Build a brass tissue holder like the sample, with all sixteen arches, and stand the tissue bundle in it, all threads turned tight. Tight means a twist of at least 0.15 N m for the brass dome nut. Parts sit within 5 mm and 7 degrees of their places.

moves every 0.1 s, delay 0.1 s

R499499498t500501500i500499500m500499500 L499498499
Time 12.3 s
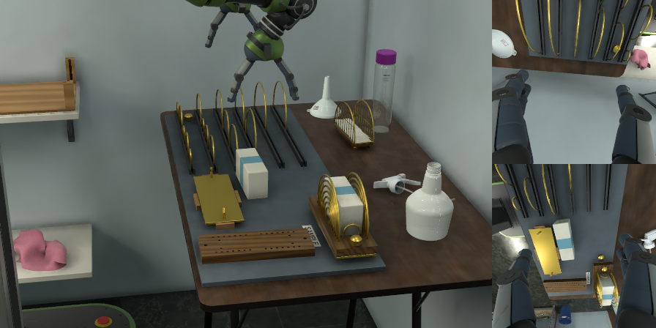C525 R509665699500600500599500517126t500425646i512574647m488574647e454581663 L492665806500600500401500483126t500575645i512426647m488426647e436581771

R501503494502498497500t500509500i500491500m500491500 L501501496501497498500
R505510486505495493500t500512500i500488500m500488500 L505504493502492495500
R508516477507491489500t500511500i500489500m500489500 L509508488503486493500
R510519469509488486500t500503500i500498500m500498500 L512510485503481491500
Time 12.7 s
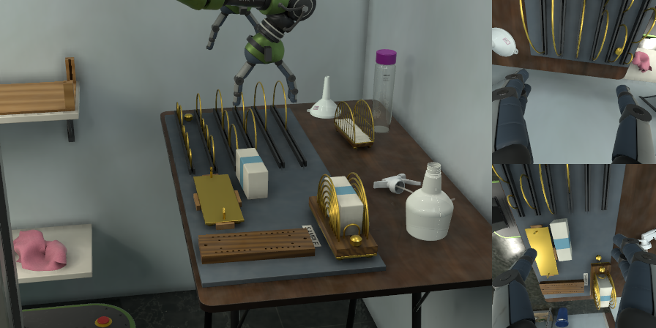C525 R511667697504600503598496520111t500435646i512563647m488563647e453583662 L493666805503600501402503478126t500575645i512426647m488426647e435582771

R510518465509485484500t500514501i500490501m500490501 L512510482502478492500
R508516462508483484500t500504500i500497500m500497500 L510510481501476492500
R505513461506482484500t500513501i500490501m500490501 L508509480500476494500
R503510460504482484500t500494499i500503499m500503499 L505508479500476496500
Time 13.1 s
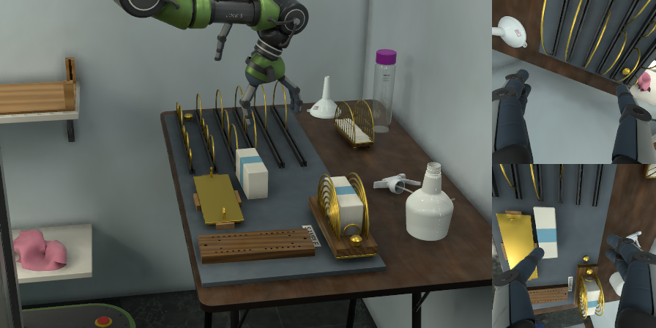C525 R515673687519597515591477534095t500444647i512557648m488557648e444592653 L497670800510599506411512456126t500575645i512426647m488426647e434584769

R500507459503481485500t500494499i500504499m500504499 L502507477498476498500
R498505458501480485500 L499506476497475500500
R496502458499479487500 L495505474496475502500
R493501457497479488500 L493504473495476503500
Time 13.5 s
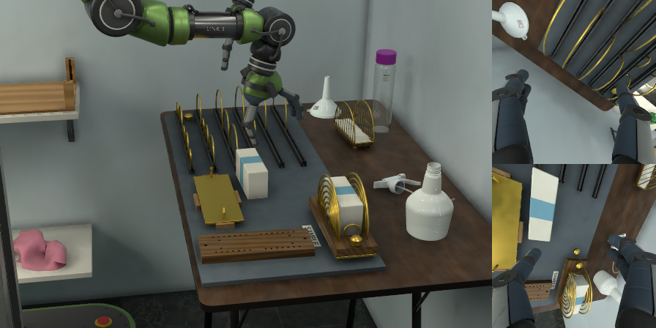C525 R516675674530592524577462551102t500440646i512559647m488559647e433599644 L499672793511599507427513433126t500575645i512426647m488426647e431586766

R492499457496478489500 L492503474495478504500
R490499457494478491500 L492502477495481504500
R490499456493478493500 L493501483496487504500
R489499456491478495500
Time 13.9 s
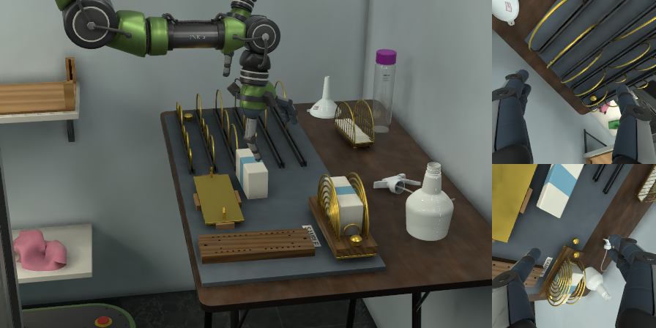C525 R514675660534590529557456570103t500439646i512559647m488559647e422603638 L497674785505600504445506417126t500575645i512426647m488426647e429589764

R488500456490478497500
R488500456489478498500
R487500456488478500500
R487501455487479502500
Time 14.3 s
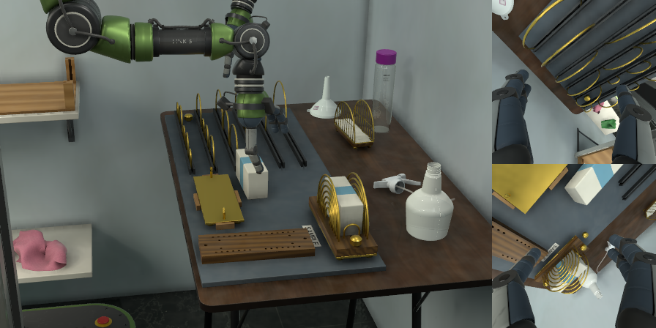C525 R511675646531591527535463586103t500439646i512560647m488560647e415605635 L496674783503600502448503415126t500575645i512426647m488426647e428589764

R487501455487479504500
R486502454487480506500
R486501454487481507500
R485501454486481508500
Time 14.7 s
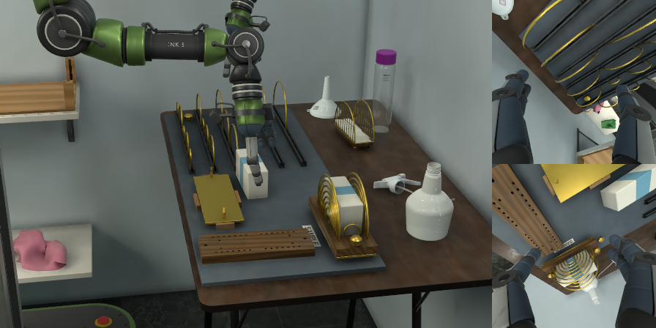C525 R507676631521596520515476596103t500439646i512560647m488560647e412605633 L496674784503600502448503415126t500575645i512426647m488426647e428589764

R485500454486482509500
R485500454486482511500
R486499457488484511500
R487499463489487510500
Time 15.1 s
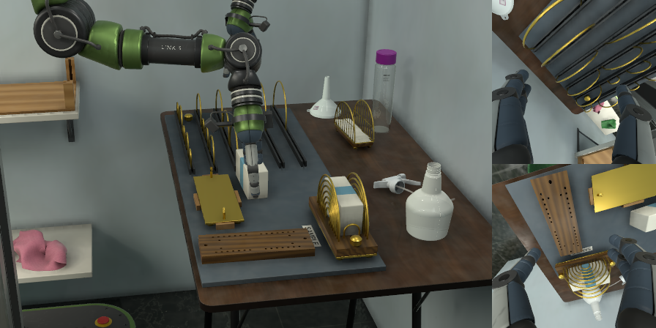C525 R502676616508599508496492600103t500439646i512560647m488560647e412606632 L496674784503600502448503415126t500575645i512426647m488426647e428589764

R490499474492491507500
R493499485
hold
hold
